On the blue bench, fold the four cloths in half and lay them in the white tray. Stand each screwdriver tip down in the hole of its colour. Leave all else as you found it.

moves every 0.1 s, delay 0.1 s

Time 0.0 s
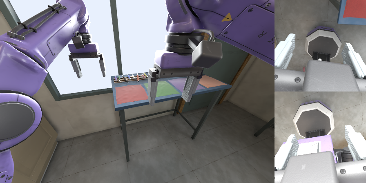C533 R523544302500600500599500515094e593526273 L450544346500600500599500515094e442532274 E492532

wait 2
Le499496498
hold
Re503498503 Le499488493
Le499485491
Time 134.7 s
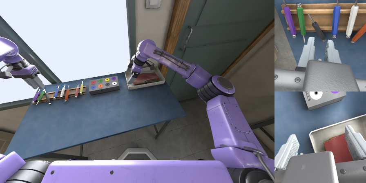C552 R485606359454589506489488599093e577573307 L354607335499599485600502507024e380546264 E500552

R490502499498500503500 L475518500498491499500
R491502499498500502500 L479517500498492499500
R494501499498500502500 L485514500499494499500
R496501499 L490511500499495500500
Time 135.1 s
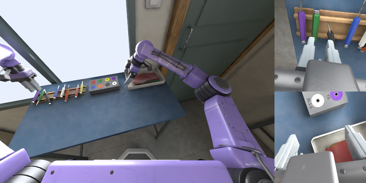C552 R481607359451587504490490599093e575574307 L345613335503598482598501518024e382551271 E500552

R498500500 L494506500
hold
hold
hold
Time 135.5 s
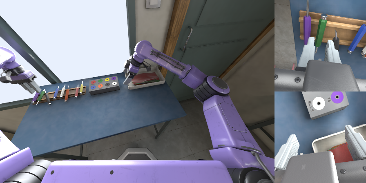C552 R480607358450587503490491599093e574574307 L342616335504598481597500522024e382554273 E500552

hold
hold
R501500499
hold
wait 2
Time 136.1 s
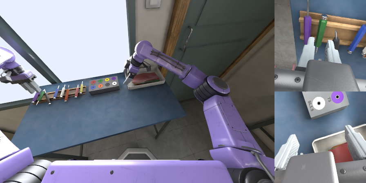C552 R480607358450587503490491599093e574574307 L342616335504598481597501522024e382554273 E500552

L500501499500500500497
L500502499
L500504498
L501505499
L501506499
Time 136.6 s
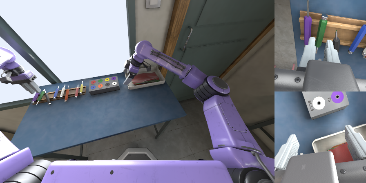C552 R480607358450587503490491599093e574574307 L342617334504598481597501522021e382554273 E500552

L501507499
L500508499500499500500
L500509499
L500510499
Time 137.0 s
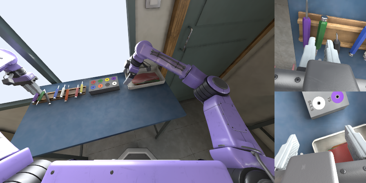C552 R480607358450587503490491599093e574574307 L342619334504598481597501523021e382554272 E500552

L500510499
L500511500
L500512500
L500512500
